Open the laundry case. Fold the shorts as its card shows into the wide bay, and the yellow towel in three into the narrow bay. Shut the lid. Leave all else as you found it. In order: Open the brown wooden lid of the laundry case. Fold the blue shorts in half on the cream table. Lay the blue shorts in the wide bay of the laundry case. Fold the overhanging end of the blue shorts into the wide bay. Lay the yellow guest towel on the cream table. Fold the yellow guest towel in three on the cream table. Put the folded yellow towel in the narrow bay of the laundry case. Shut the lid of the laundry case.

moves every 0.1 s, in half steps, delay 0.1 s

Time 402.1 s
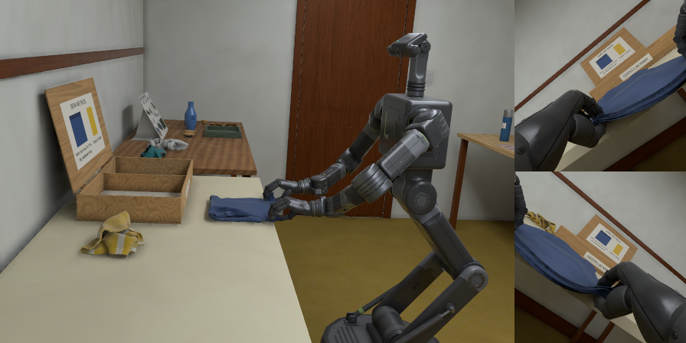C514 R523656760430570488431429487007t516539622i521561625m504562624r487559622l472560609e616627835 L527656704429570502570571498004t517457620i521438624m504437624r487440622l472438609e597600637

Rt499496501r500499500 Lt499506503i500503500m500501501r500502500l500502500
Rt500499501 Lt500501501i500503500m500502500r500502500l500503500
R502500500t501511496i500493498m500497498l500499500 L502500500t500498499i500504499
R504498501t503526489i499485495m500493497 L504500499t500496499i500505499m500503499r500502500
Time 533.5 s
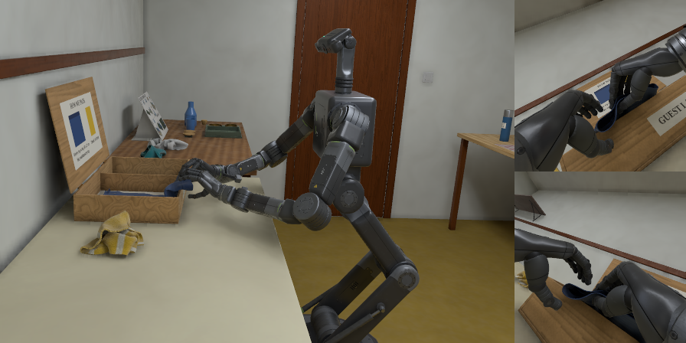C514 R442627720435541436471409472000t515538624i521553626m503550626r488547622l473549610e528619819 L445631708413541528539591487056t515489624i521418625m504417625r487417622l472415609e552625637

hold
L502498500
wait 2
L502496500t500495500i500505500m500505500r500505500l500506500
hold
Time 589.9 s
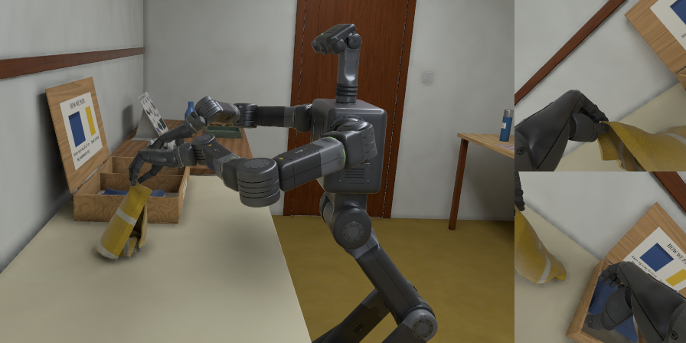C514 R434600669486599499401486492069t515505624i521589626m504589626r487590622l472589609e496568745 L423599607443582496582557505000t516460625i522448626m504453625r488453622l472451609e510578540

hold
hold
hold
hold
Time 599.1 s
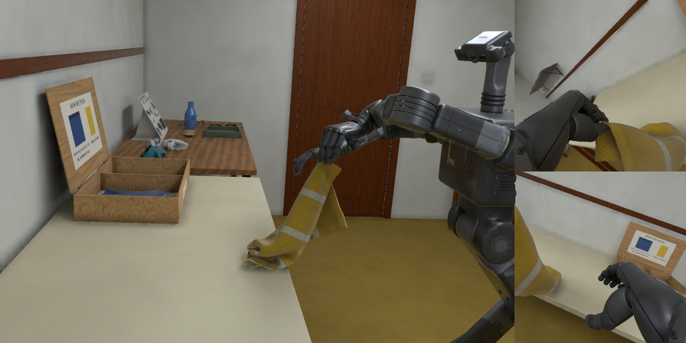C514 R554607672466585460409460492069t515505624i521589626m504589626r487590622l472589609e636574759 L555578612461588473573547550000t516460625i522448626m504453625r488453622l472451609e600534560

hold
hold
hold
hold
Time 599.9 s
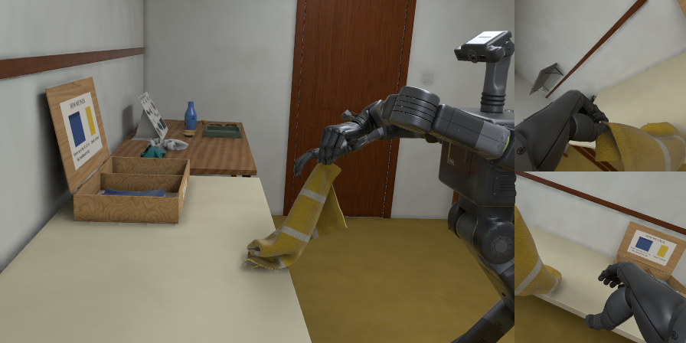C514 R555607672467585460408461492069t515505624i521589626m504589626r487590622l472589609e638574759 L557579612462589473573546550000t516460625i522448626m504453625r488453622l472451609e603534560

B454500501
B447500501
B446499502
B449499502
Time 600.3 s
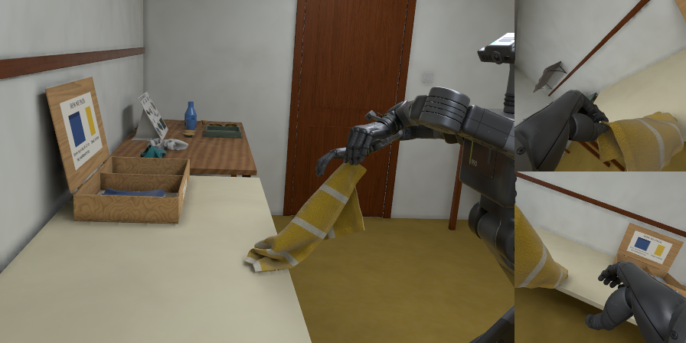C514 R579606673466585460409460491069t515505624i521589626m504589626r487590622l472589609e660574761 L581577613461588473572547550000t516460625i522448626m504453625r488453622l472451609e625534561

B458500502
B471500501
B487500500
hold
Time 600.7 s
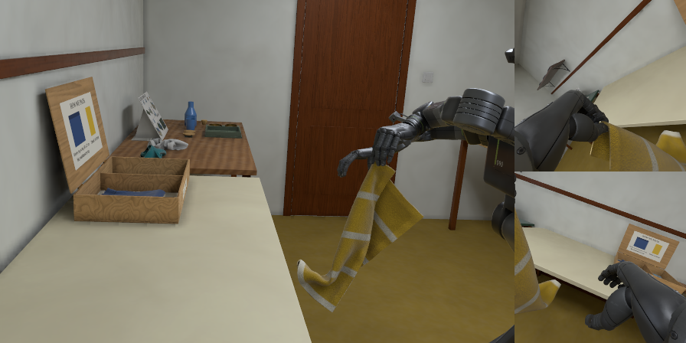C514 R592606674466585460409460491069t515505624i521589626m504589626r487590622l472589609e672574761 L595577614461588473572547550000t516460625i522448626m504453625r488453622l472451609e638534562

hold
hold
hold
hold
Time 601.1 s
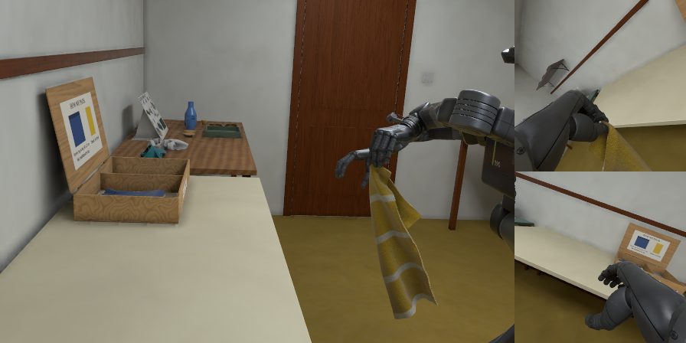C514 R589607673467585460409460491069t515505624i521589626m504589626r487590622l472589609e672574761 L592578613462588473573547550000t516460625i522448626m504453625r488453622l472451609e638534562

hold
hold
hold
hold
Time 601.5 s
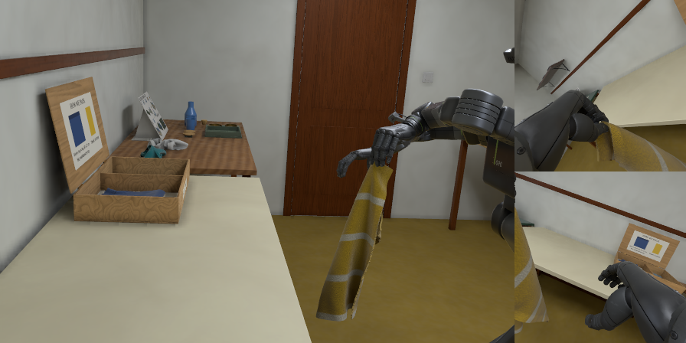C514 R590607673467585460409460491069t515505624i521589626m504589626r487590622l472589609e672574761 L593578614461588473573547550000t516460625i522448626m504453625r488453622l472451609e638534562

hold
hold
hold
hold
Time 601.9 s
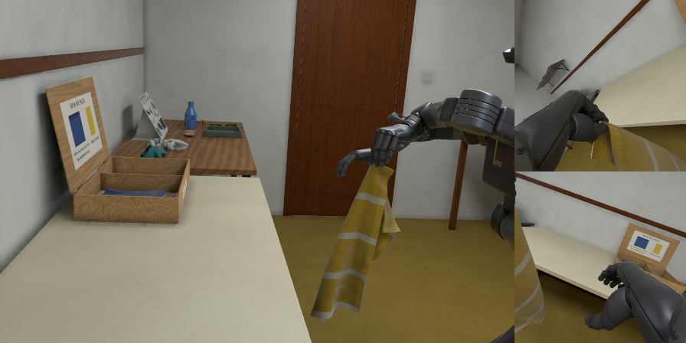C514 R590607673467585459409460491069t515505624i521589626m504589626r487590622l472589609e672574761 L593578614462588473573547550000t516460625i522448626m504453625r488453622l472451609e638534562

R505506491490506499500t500497500i500502500m500503500r500503500l500503499 L494500499499496496500
R506514485482514498500t500492500i500508500m500509500r500508500l500507498 L484502500497492492500e501488520
R507520481478516499500t500490500i500509500m500510500r500509500l500508497 L480504501495490491500e502484526
R506520481476516499500l500507497 L480500501495490491500e502484528
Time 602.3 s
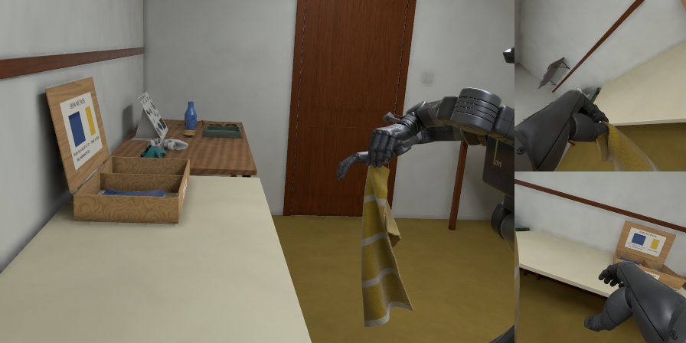C514 R591609671464581453408460502084t515497624i521597626m504596626r487597622l472596607e672578761 L590579614467589470572545553000t516460625i522448626m504453625r488453622l472451609e638532565

R507520481475518497500l500504498 L480502499497490490500e500492526
R507518479477518497500i500501500 L480502499497490492500e500492528
R507518479478516499500 L482502498497490492500e500494528
R507520479476516499500 L480502501497490490500e498502529
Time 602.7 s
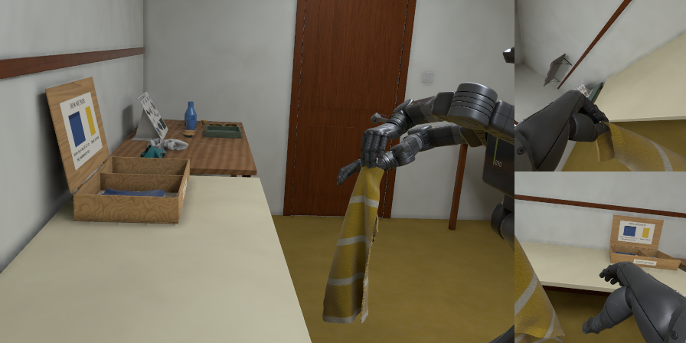C514 R592613667459573445409464519090t515494624i521599626m504599626r487599622l473598606e671585758 L585580614475590465571542557000t516460625i522448626m504453625r488453622l472451609e638531570

R507520481476518499500 L480502501495490491500
R507520479478516499500 L480504499495490493500
R507518479478516499500 L480502499495490493500
R507520481477516497500 L480502499497490490500
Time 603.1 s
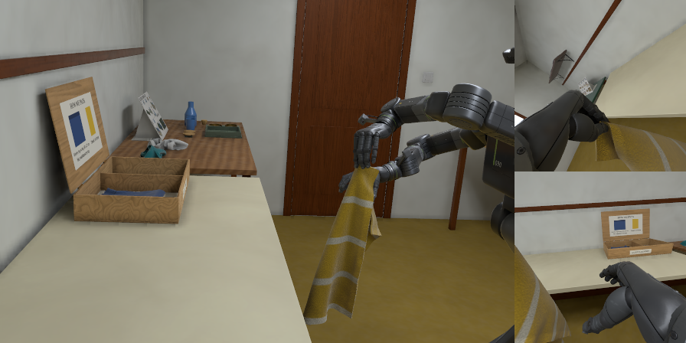C514 R593617663453563438412470536090t515494624i521600626m504599626r487599622l473598606e671595754 L581581614484590460569539561000t516460625i522448626m504453625r488453622l472451609e637533576

R509520479477518497500 L480502501497492490500
R507520479478516499500 L480504499497492492500e494520527
R507520479478516499500 L480504499495490493500e494524531
R507520479476516499500 L480504499495490493500e493530535
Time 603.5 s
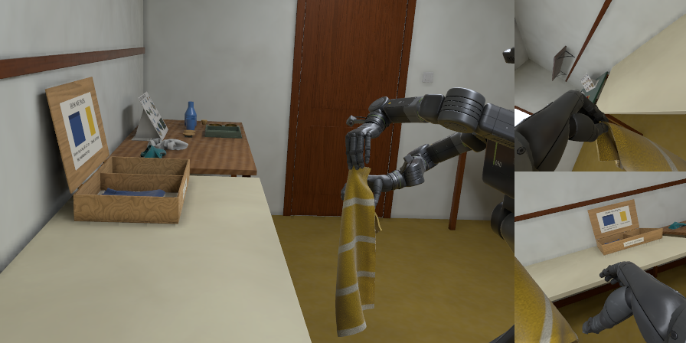C514 R593622659446554435416478550090t515494624i521600626m504599626r487599622l473598606e672604749 L577582614493590457568536564000t516460625i522448626m504453625r488453622l472451609e636536582

R509520479475518497500 L480502501495490491500e497528537
R509520479477516497500 L480504501497490490500e499526538
R507518479478516499500 L480502499497490492500e499526540
R507520479478516499500 L480504499495490493500e504528544
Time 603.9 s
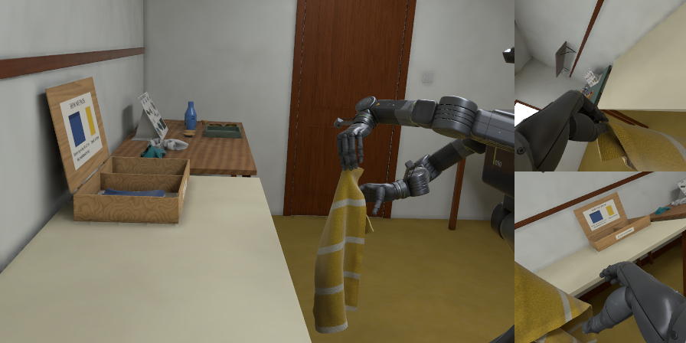C514 R594626655439543433423489563090t515494624i521600626m504599626r487599622l473598606e674614742 L572583614502589454565533568000t516460625i522448626m504453625r488453622l472451609e635542590

R507520477476518499500 L480502499495490493500e504528556
R507520479478516499500 L482502500497492492500e507526554
R506512487486510500500 L492500499497496494500
hold
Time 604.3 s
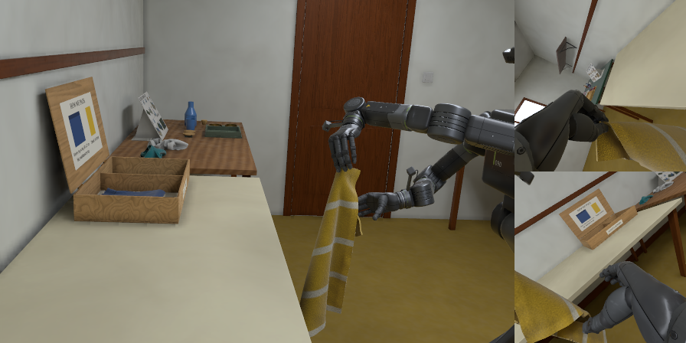C514 R595630651433534434430500571090t515494624i521600626m504599626r487599622l473598606e677622735 L569584614510587452563531571000t516460625i522448626m504453625r488453622l472451609e636547599

L501496496
hold
hold
hold
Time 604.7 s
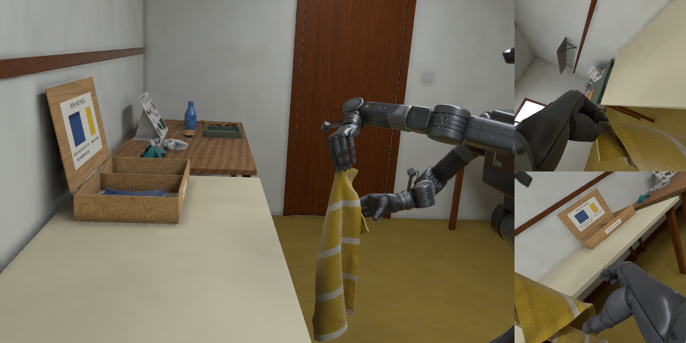C514 R595629651433534434430500572090t515494624i521600626m504599626r487599622l473598606e677622735 L568584614510587452563532571000t516460625i522448626m504453625r488453622l472451609e636547599

hold
hold
hold
hold
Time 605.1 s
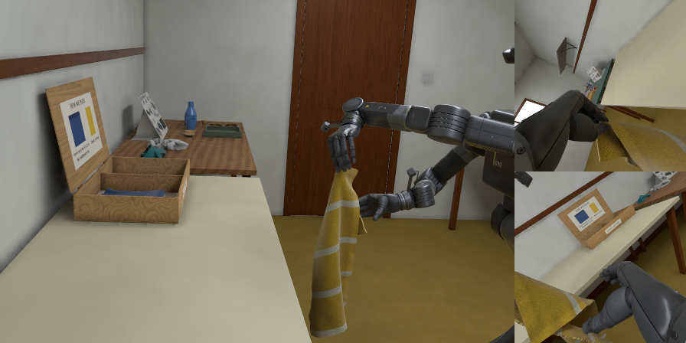C514 R595629651433534434430500572090t515494624i521600626m504599626r487599622l473598606e677622735 L568584614510587452563532570000t516460625i522448626m504453625r488453622l472451609e636547599

L504498497500498500500
hold
hold
hold
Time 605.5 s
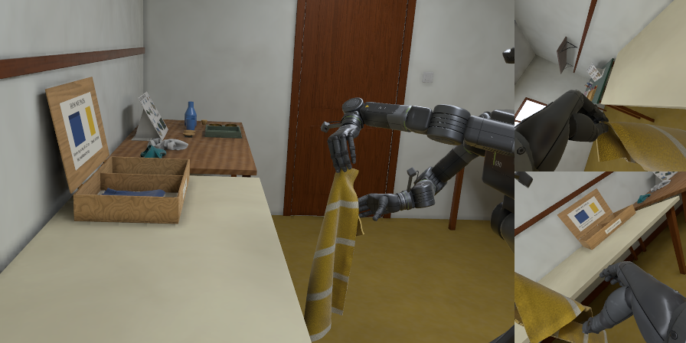C514 R595629651433534434430500572090t515494624i521600626m504599626r487599622l473598606e677622735 L569584614510587452563532571000t516460625i522448626m504453625r488453622l472451609e636547600

hold
hold
hold
hold
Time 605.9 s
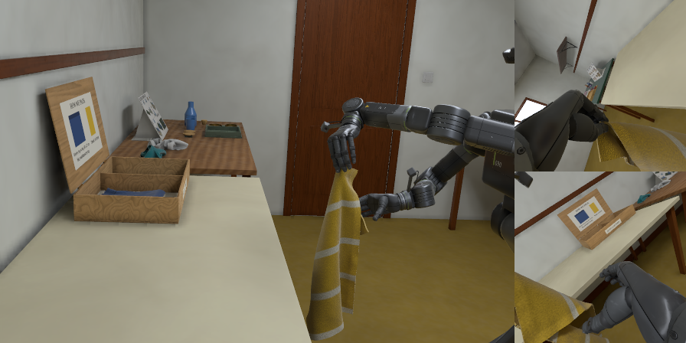C514 R595629651433534434430500572090t515494624i521600626m504599626r487599622l473598606e677622735 L569584614510587452563532571000t516460625i522448626m504453625r488453622l472451609e636547600

hold
hold
hold
hold
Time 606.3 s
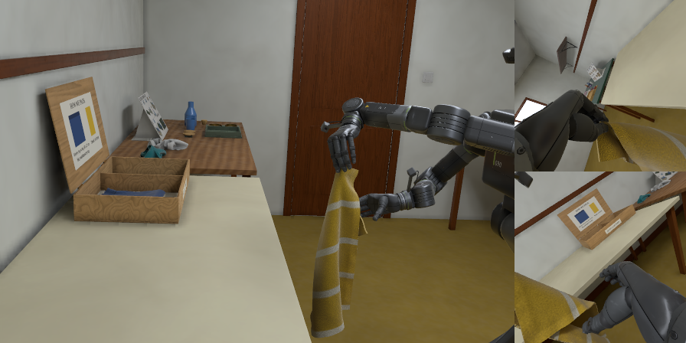C514 R595629651433534434430500572090t515494624i521600626m504599626r487599622l473598606e677622735 L569584614510587452563532571000t516460625i522448626m504453625r488453622l472451609e636547600

hold
hold
hold
hold
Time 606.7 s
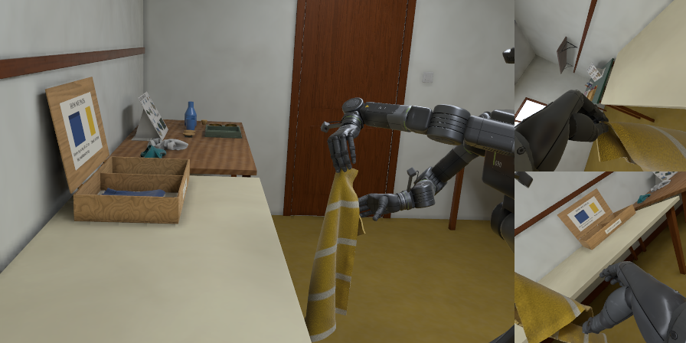C514 R595629651433534434430500572090t515494624i521600626m504599626r487599622l473598606e677622735 L569584614510587452563532571000t516460625i522448626m504453625r488453622l472451609e636547600

hold
hold
hold
hold
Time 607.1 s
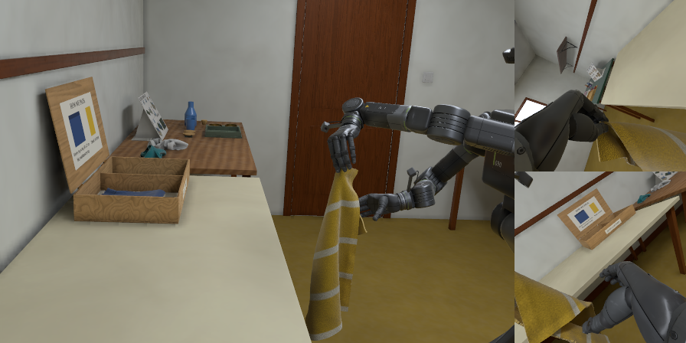C514 R595629651433534434430500572090t515494624i521600626m504599626r487599622l473598606e677622735 L569584614510587452563532571000t516460625i522448626m504453625r488453622l472451609e636547600

hold
hold
hold
hold
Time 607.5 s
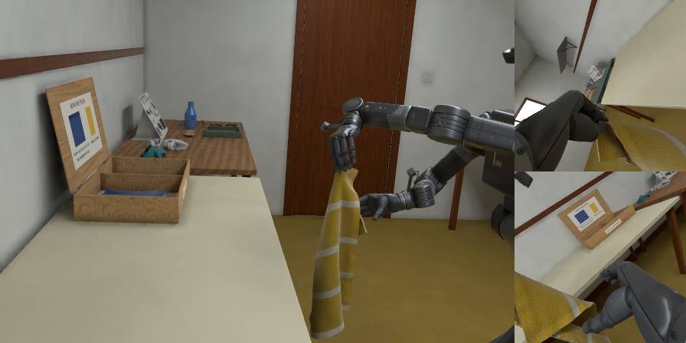C514 R595629651433534434430500572090t515494624i521600626m504599626r487599622l473598606e677622735 L569584614510587452563532571000t516460625i522448626m504453625r488453622l472451609e636547600

hold
hold
hold
hold
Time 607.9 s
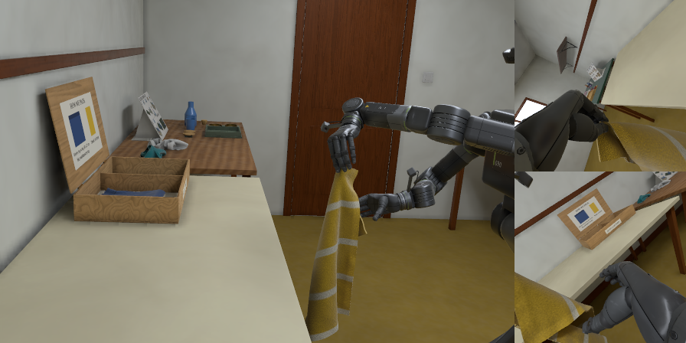C514 R595629651433534434430500572090t515494624i521600626m504599626r487599622l473598606e677622735 L569584614510587452563532571000t516460625i522448626m504453625r488453622l472451609e636547600

hold
hold
hold
hold
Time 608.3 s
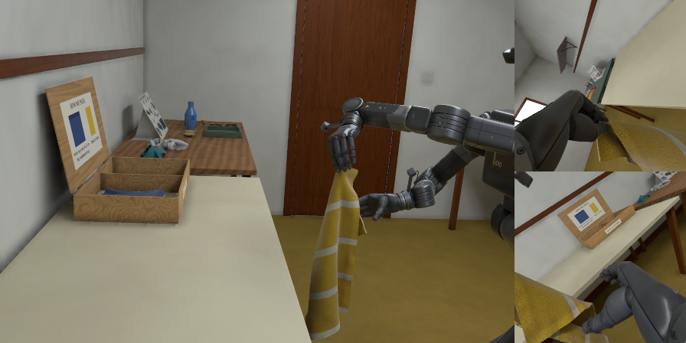C514 R595629651433534434430500572090t515494624i521600626m504599626r487599622l473598606e677622735 L569584614510587452563532571000t516460625i522448626m504453625r488453622l472451609e636547600

hold
hold
hold
hold
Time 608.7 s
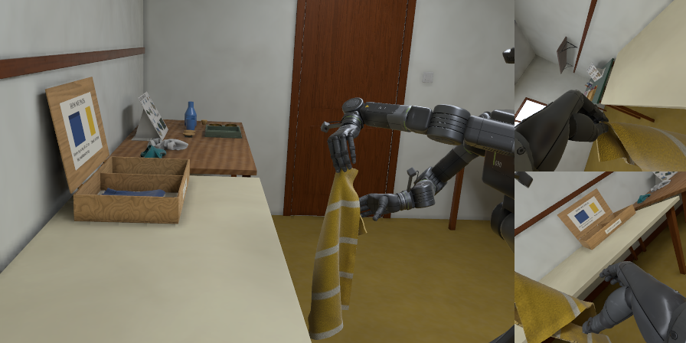C514 R595629651433534434430500572090t515494624i521600626m504599626r487599622l473598606e677622735 L569584614510587452563532571000t516460625i522448626m504453625r488453622l472451609e636547600

hold
hold
hold
hold
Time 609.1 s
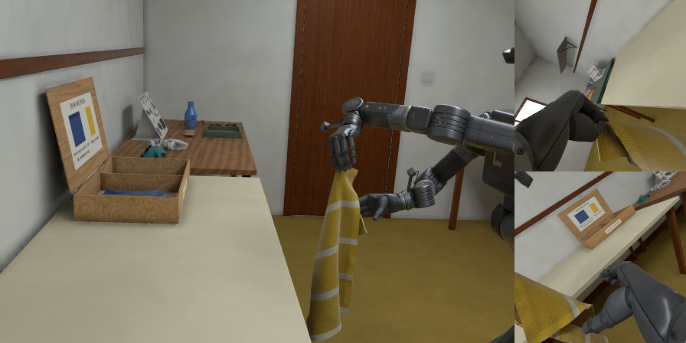C514 R595629651433534434430500572090t515494624i521600626m504599626r487599622l473598606e677622735 L569584614510587452563532571000t516460625i522448626m504453625r488453622l472451609e636547600

hold
hold
hold
hold
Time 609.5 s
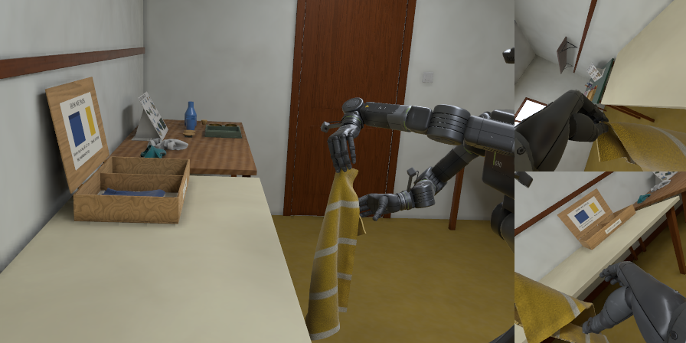C514 R595629651433534434430500572090t515494624i521600626m504599626r487599622l473598606e677622735 L569584614510587452563532571000t516460625i522448626m504453625r488453622l472451609e636547600

hold
hold
hold
hold
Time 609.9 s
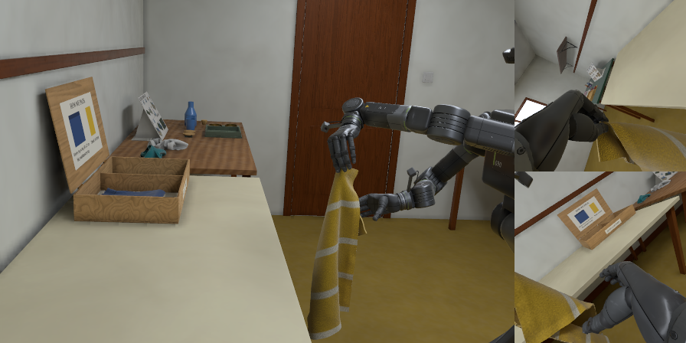C514 R595629651433534434430500572090t515494624i521600626m504599626r487599622l473598606e677622735 L569584614510587452563532571000t516460625i522448626m504453625r488453622l472451609e636547600

hold
hold
hold
hold
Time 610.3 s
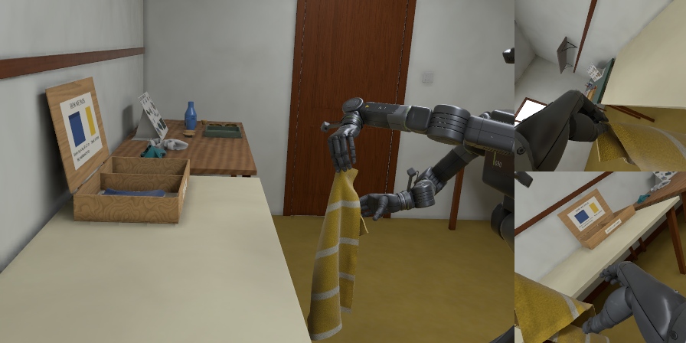C514 R595629651433534434430500572090t515494624i521600626m504599626r487599622l473598606e677622735 L569584614510587452563532571000t516460625i522448626m504453625r488453622l472451609e636547600

hold
hold
hold
hold
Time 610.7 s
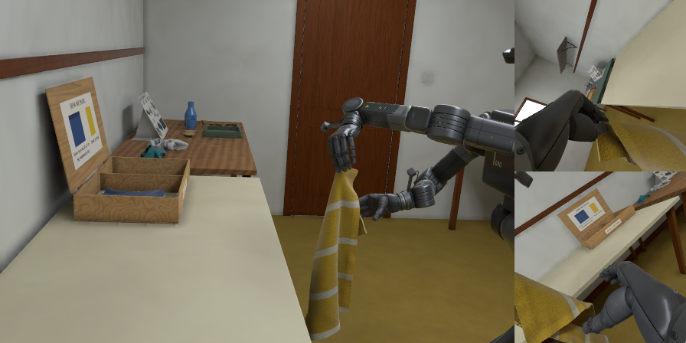C514 R595629651433534434430500572090t515494624i521600626m504599626r487599622l473598606e677622735 L569584614510587452563532571000t516460625i522448626m504453625r488453622l472451609e636547600

hold
hold
hold
hold
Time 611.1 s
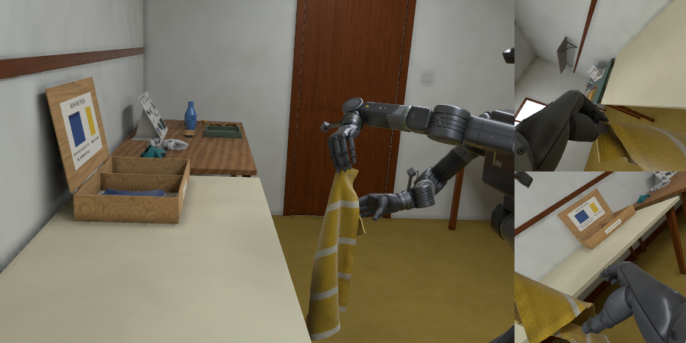C514 R595629651433534434430500572090t515494624i521600626m504599626r487599622l473598606e677622735 L569584614510587452563532571000t516460625i522448626m504453625r488453622l472451609e636547600

hold
hold
hold
hold
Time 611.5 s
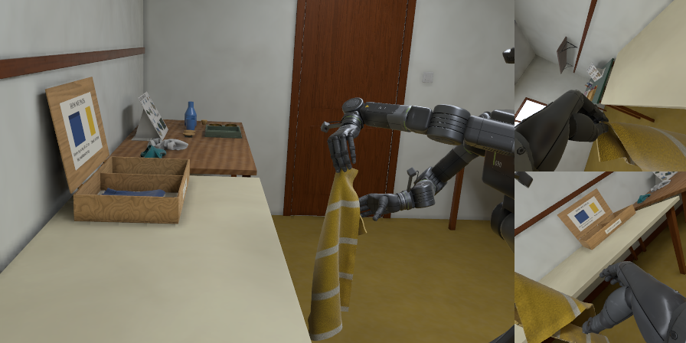C514 R595629651433534434430500572090t515494624i521600626m504599626r487599622l473598606e677622735 L569584614510587452563532571000t516460625i522448626m504453625r488453622l472451609e636547600

hold
hold
hold
hold
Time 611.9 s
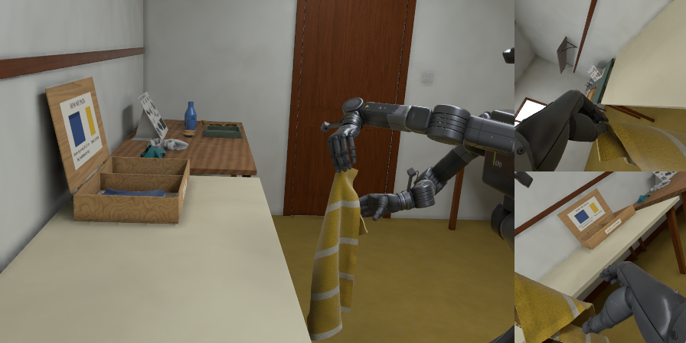C514 R595629651433534434430500572090t515494624i521600626m504599626r487599622l473598606e677622735 L569584614510587452563532571000t516460625i522448626m504453625r488453622l472451609e636547600

hold
hold
hold
hold
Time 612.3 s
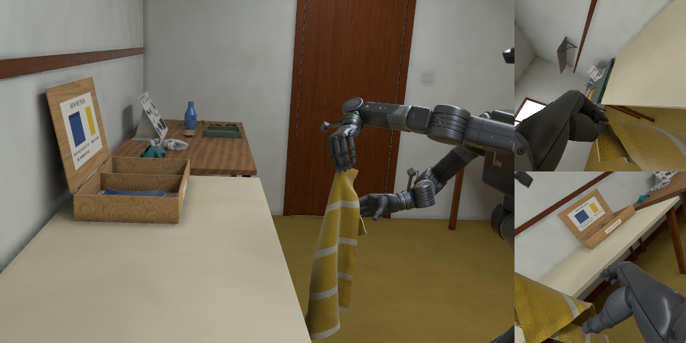C514 R595629651433534434430500572090t515494624i521600626m504599626r487599622l473598606e677622735 L569584614510587452563532571000t516460625i522448626m504453625r488453622l472451609e636547600

hold
hold
hold
hold
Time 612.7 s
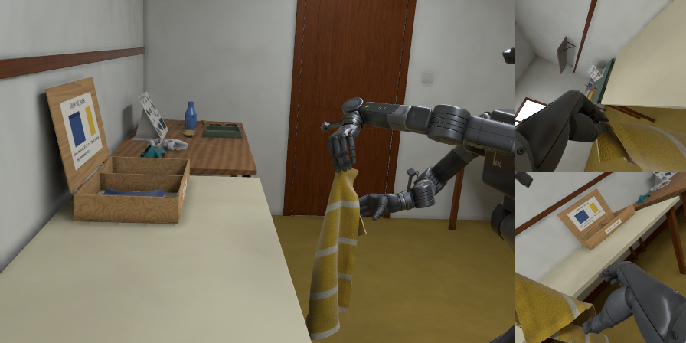C514 R595629651433534434430500572090t515494624i521600626m504599626r487599622l473598606e677622735 L569584614510587452563532571000t516460625i522448626m504453625r488453622l472451609e636547600

hold
hold
hold
hold
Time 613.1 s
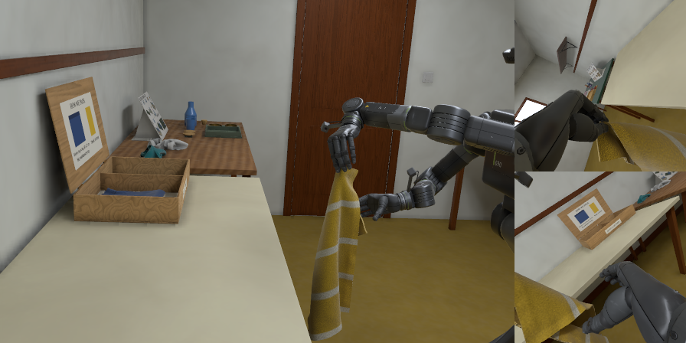C514 R595629651433534434430500571090t515494624i521600626m504599626r487599622l473598606e677622735 L569584614510587452563532571000t516460625i522448626m504453625r488453622l472451609e636547600

hold
hold
hold
hold
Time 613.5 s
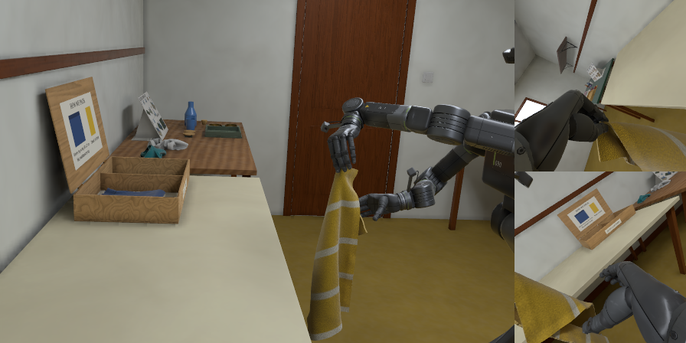C514 R595629651433534434430500572090t515494624i521600626m504599626r487599622l473598606e677622735 L569584614510587452563532571000t516460625i522448626m504453625r488453622l472451609e636547600

hold
hold
hold
hold
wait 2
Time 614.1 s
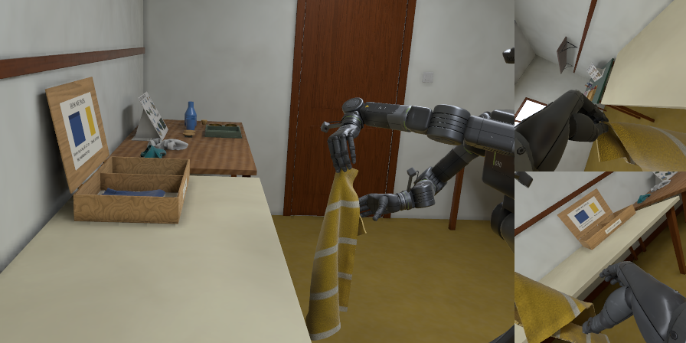C514 R595629651433534434430500572090t515494624i521600626m504599626r487599622l473598606e677622735 L569584614510587452563532571000t516460625i522448626m504453625r488453622l472451609e636547600

hold
hold
hold
hold
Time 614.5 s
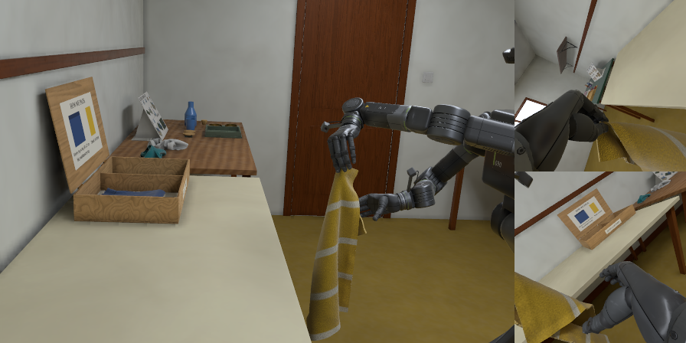C514 R595629651433534434430500572090t515494624i521600626m504599626r487599622l473598606e677622735 L569584614510587452563532571000t516460625i522448626m504453625r488453622l472451609e636547600

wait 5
R503500496500502498500 L504500497505496505500
R507504495502504498500 L502504498507492509500
R509508495502504498500 L502506498510488511500
R507508495502504500500e501502494 L502504502510488511500
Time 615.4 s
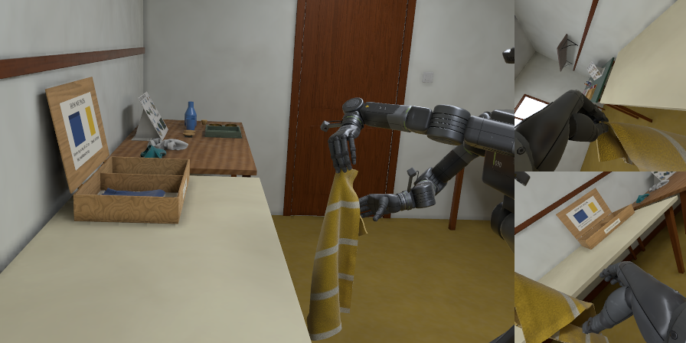C514 R596630651432535436431500573090t515494624i521600626m504599626r487599622l473598606e677623734 L568585614508589455559532574000t516460625i522448626m504453625r488453622l472451609e636548599

R508506497500504500500e499502494 L504504501510488513500
R507506495500506500500 L504506501508488513500
R509508495 L504508499508488511500
R509506495502504498500 L502504500510488511500
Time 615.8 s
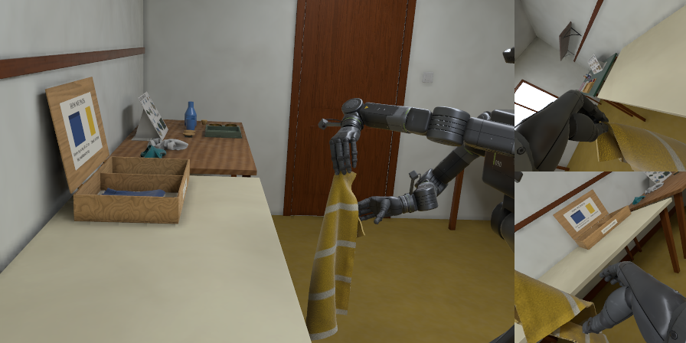C514 R597632650430535438434501575090t515494624i521600626m504599626r487599622l473598606e678624732 L568587615504592461549532581000t516460625i522448626m504453625r488453622l472451609e636549599

R508506497502504498500 L502504500510488511500
R507506495502504500500 L502504500510488513500
R507506495502504500500 L504506501510488513500
R509508495502504500500 L504506499510488513500
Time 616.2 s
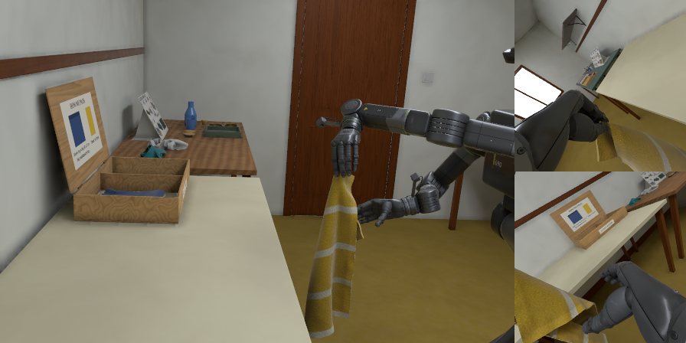C514 R598634650429537440436500577090t515494624i521600626m504599626r487599622l473598606e678626730 L568588616499595468539530587000t515459625i522448626m504453625r488453622l472451609e635550598

R509508495500504498500 L504506499508490511500
R507506495500506498500 L502504500508488511500
R507506495 L502506500510488511500e500500498
R507506495502504500500 L502506500510488511500
